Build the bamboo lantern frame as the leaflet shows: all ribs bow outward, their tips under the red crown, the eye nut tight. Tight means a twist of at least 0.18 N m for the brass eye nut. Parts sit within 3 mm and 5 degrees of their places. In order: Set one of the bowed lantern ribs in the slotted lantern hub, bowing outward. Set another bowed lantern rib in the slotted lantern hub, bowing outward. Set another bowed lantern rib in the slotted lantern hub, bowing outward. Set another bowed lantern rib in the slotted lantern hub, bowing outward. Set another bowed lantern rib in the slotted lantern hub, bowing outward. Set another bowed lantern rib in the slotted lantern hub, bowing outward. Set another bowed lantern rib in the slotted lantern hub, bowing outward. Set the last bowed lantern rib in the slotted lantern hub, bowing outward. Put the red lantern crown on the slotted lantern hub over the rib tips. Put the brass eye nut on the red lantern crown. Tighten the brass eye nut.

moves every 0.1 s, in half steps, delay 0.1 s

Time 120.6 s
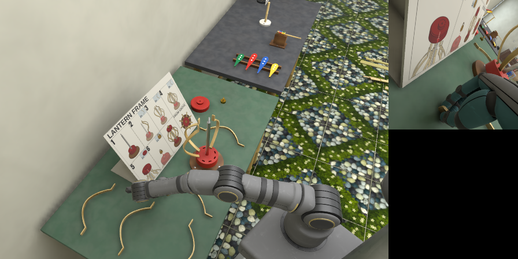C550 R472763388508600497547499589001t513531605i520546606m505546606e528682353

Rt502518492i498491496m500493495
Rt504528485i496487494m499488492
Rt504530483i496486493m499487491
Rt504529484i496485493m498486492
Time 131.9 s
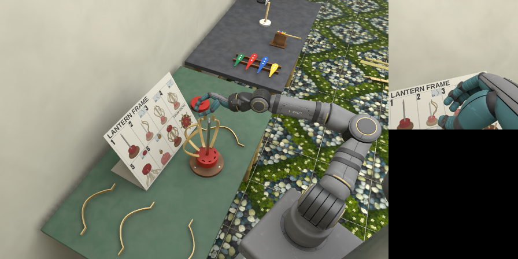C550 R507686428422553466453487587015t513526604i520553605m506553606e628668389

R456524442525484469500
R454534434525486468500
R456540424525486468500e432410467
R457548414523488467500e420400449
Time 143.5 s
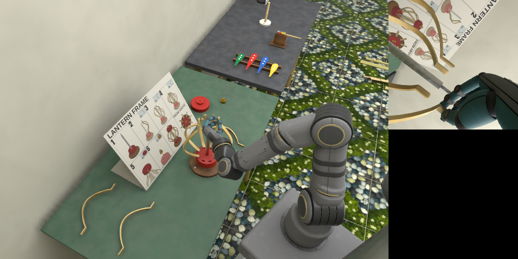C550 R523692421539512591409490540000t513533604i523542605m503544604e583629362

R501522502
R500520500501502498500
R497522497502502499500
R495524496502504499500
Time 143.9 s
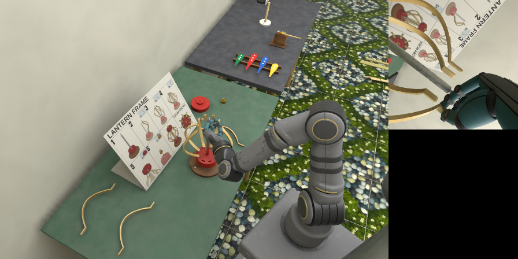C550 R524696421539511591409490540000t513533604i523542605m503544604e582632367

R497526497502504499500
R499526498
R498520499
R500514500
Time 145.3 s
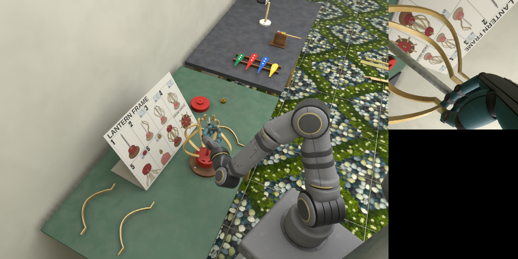C550 R523703420541509591410491542001t512531604i523543605m503545605e577637375

Rt501499500i500503500m500503500
Rt501495500i501508500m500506500
R500498500t501494500i499508500m501507500
Rt500496500i498506500m502504500
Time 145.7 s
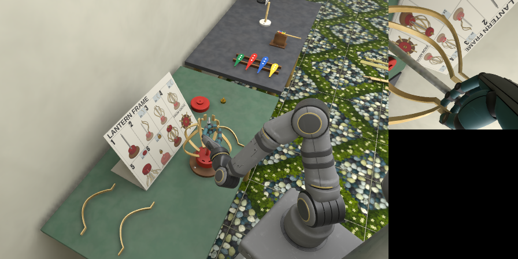C550 R523703420541510591410491542008t513528604i524549605m503550605e577637375

hold
Ri498501500
Ri498500500
R501498502
R501496502i499500500
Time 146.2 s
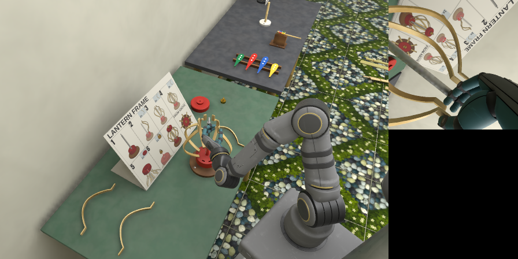C550 R523703420541510591410491542015t513525604i521553605m505553605e577637375

R499494502m500500501
R500490500
R500482500
R501474502e515486483
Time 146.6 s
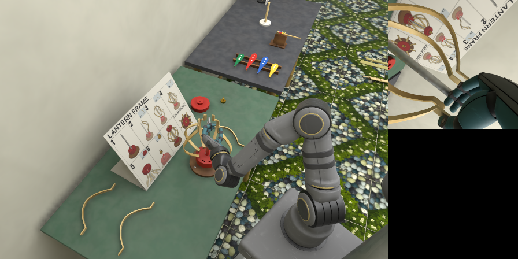C550 R523701420541510591410491542015t513525604i520553605m505553606e578636374

R501468502498500499500
R501462504489498501500
R501458504480494505500
R503458505477492508500
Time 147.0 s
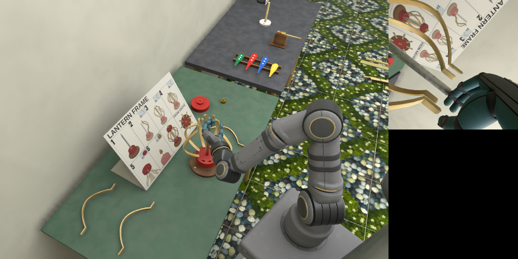C550 R523695421540513591409492542015t513525604i520553605m505553606e581632368

R503468505478492506500
R502476509480492505500e476484330
R501480511481492503500e452508319
R505476514478490504500e463520355
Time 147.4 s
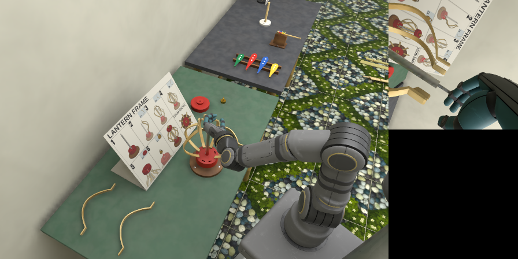C550 R524690422535527590408494538015t513525604i520553605m505553606e584625343

R505470520474488505500
R507466529469484506500
R508466539467480506500
R509472550468476504500
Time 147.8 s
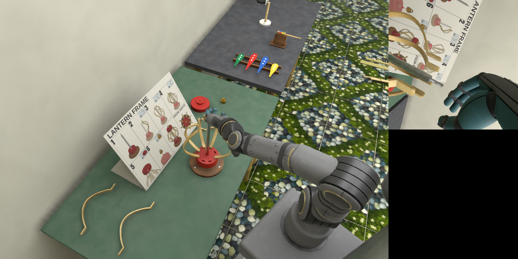C550 R524685425527543586405497531015t513525604i520553605m505553606e580628323

R509478558466474503500
R510492569468472502500
R511502573471470498500
R508518577474466495500
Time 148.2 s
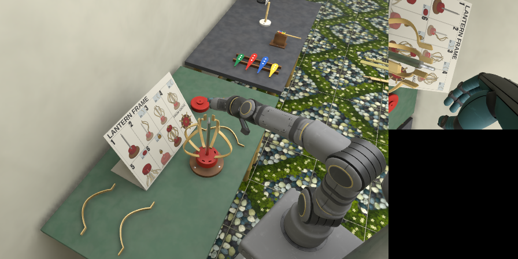C550 R526682436512560579401500515015t513525604i520553605m505553606e585626332

R510524579474464495500
R508534577477464494500
R513544574479464492500
R515554566482464489500
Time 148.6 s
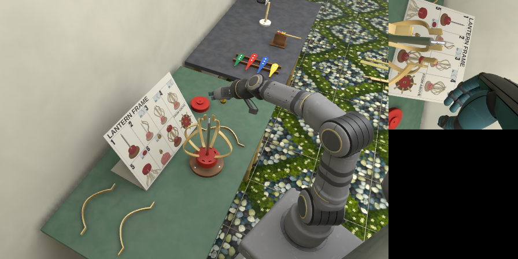C550 R527688450498572569400505492015t513525604i520553605m505553606e587626352

R517562559483464487500
R522570549483464487500
R526576540483464485500
R532580527484466483500
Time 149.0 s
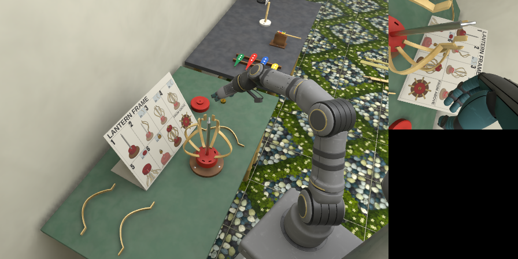C550 R530700460489580559406510468015t513525604i520553605m505553606e588634372

R537582516484466483500
R541586503484466483500
R547588494482466483500
R550590483480468482500
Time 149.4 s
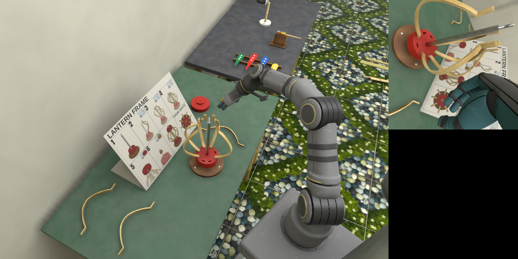C550 R537716462486587547417515446015t513525604i520553605m505553606e589644385

R554590475480468482500
R556592468478468482500
R556590463476470483500
R551586464475472485500
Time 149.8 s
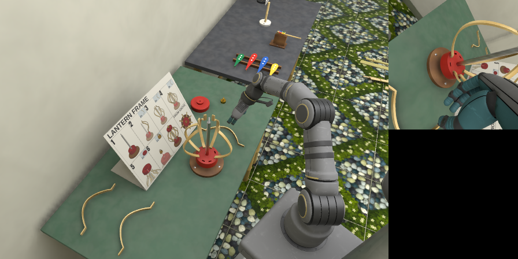C550 R547733456488594532432515428015t513525604i520553605m505553606e589653393

R544582466474474489500
R534574474475478491500
R524566482477480492500
R513554489479484494500
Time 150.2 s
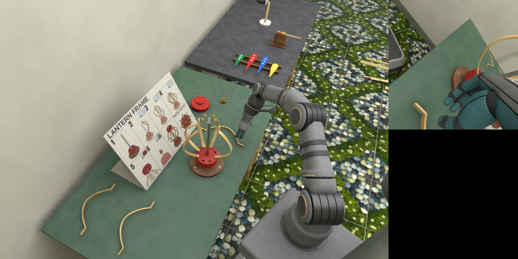C550 R555748450491599514445507417015t513525604i520553605m505553606e589663399

R506542493483488495500
R503526497490494497500
hold
hold
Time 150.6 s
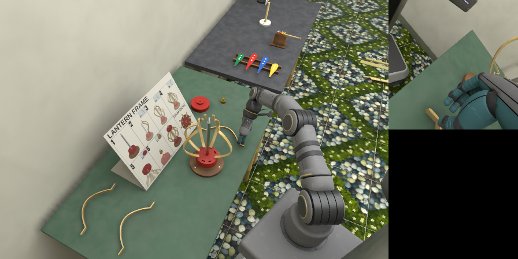C550 R557756449493600504452500412015t513525604i520553605m505553606e587675403

hold
R502512501
R502524501
R502534501
R502532501499498502500
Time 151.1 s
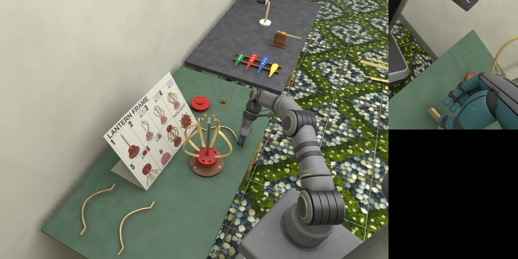C550 R557758449493600504452500413015t513525604i520553605m505553606e587676403

R500528500
R500520500
R500512500
hold
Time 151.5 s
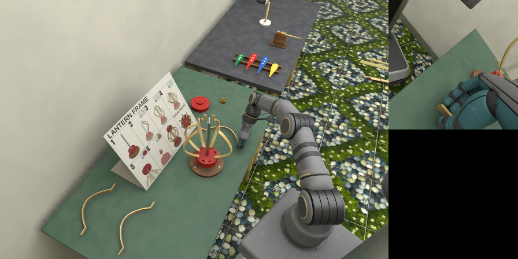C550 R557763449492600504452499412015t513525604i520553605m505553606e587681404

hold
Rt500503500i500498500m500497500
Rt500505500i500496500m500494500
hold
Rt500505500i500495500m500494499
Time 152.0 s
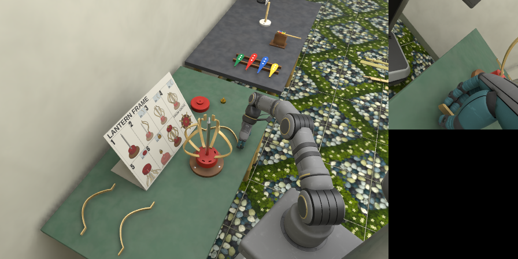C550 R557764449492600504452499412011t513527604i520552605m505550606e587681404

Rt500504500i500495500m500494499
Rt500504500i500495500m500495500
Rt500499500i500494500m501500500
Rt500506498i499497499m500497498
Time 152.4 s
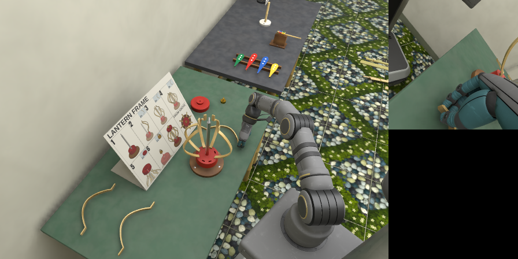C550 R557764449492600504452499412002t513531605i520547606m505545606e587681404

Rt502518492i498493496m499492495
Rt504529485i497488493m498487492
Rt504530483i497487493m498486491
Rt504528484m498485491
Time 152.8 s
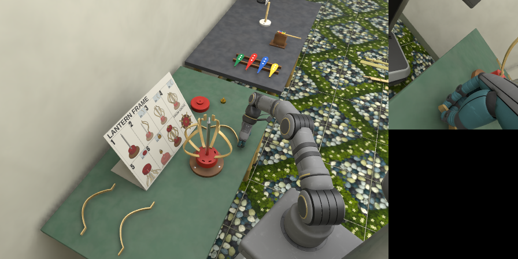C550 R557764449492600504452499412000t513533604i520545605m505544605e587681404

Rt503528485
hold
hold
hold
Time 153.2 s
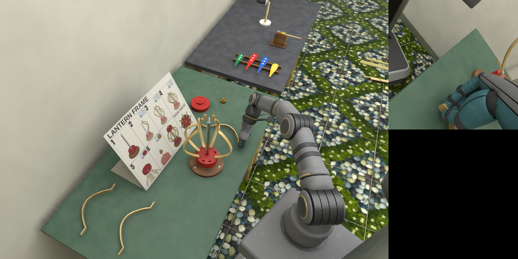C550 R557764449492600504452499412000t513534604i519545605m506544605e587681404

hold
R499500498
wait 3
Rt505527485
hold
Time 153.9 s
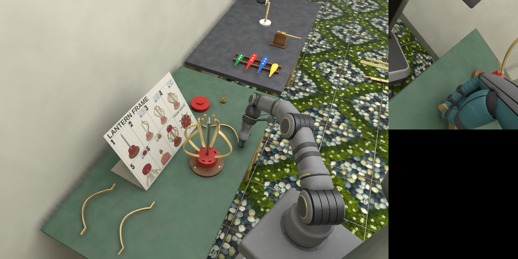C550 R557764448492600504452499412000t513534604i519545605m506544605e587681404

hold
Rt504527485
Rt503527485
hold
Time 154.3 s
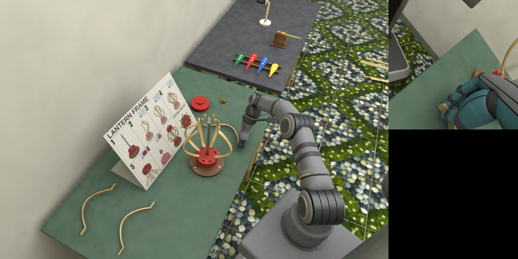C550 R557764448492600504452499412000t514534604i519545605m506544605e587681404

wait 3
R500492500
R500484500
R500470500
R500462500
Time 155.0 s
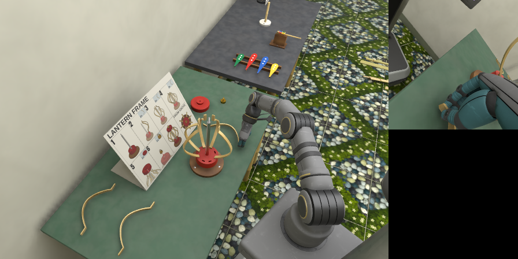C550 R557762448492600504452500412000t514534604i519545605m506544605e587680404

R500456500
R500456500
R500468500
hold
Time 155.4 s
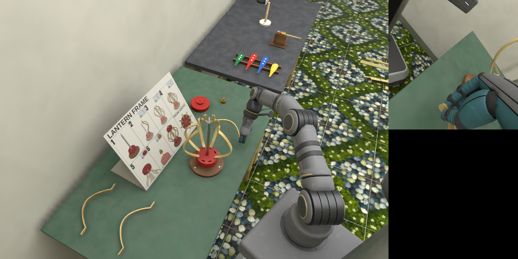C550 R557754448492600504452500412000t514534604i519545605m506544605e587674403

hold
hold
R500484500490512499500
R500468500478522498500
